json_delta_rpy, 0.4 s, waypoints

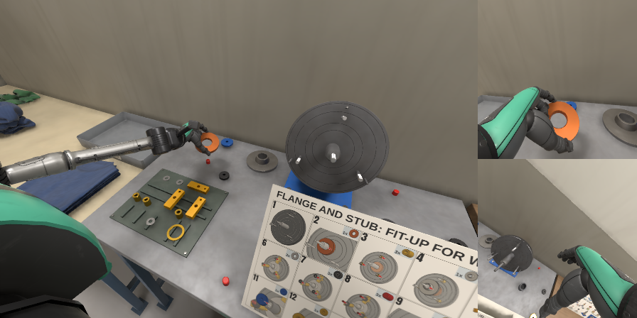R 475 -150 594, 0 0 -100, 100 0 0, 96, tips 15 -12 123, 21 106 124, 4 106 125, -13 107 122, -28 104 102. L 589 411 123, 50 -31 -81, -80 -52 -30, 57, tips 15 3 125, 15 -95 125, 6 -45 63, -10 -43 56, -22 -42 51. Base. Head 26 39. Camera 91 38 562, 68 33 -65, 43 -90 -1

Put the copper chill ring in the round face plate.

{"right": {"position": {"x": -1.2, "y": -0.9, "z": 0.3}, "rotation": {"roll": 0.0, "pitch": -0.1, "yaw": 0.0}}, "left": {"position": {"x": -40.3, "y": -113.2, "z": 81.9}, "rotation": {"roll": 14.4, "pitch": -4.2, "yaw": -22.5}, "grip": 0.44, "thumb": {"thumb_x": 2.8, "thumb_y": -36.4, "thumb_z": -1.1}, "index": {"index_x": 2.4, "index_y": 36.6, "index_z": -2.2}, "middle": {"middle_x": 0.0, "middle_y": 0.0, "middle_z": -0.1}, "ring": {"ring_x": -0.1, "ring_y": -0.2, "ring_z": -0.2}, "little": {"little_x": 0.5, "little_y": 0.4, "little_z": 0.0}}}
